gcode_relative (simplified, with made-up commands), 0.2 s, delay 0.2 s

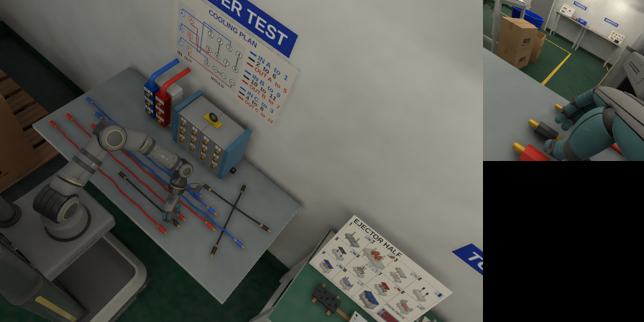R 348 -232 33, -7 -34 -94, -100 0 8, 24, tips 12 21 104, 18 58 105, 4 57 105. Base. Camera -60 -570 1392, 50 19 -84, 61 -77 19

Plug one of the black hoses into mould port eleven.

G91 G1 X-0.3 Y0.5 Z-0.9 A0.0 B0.0 C0.0 S24.1
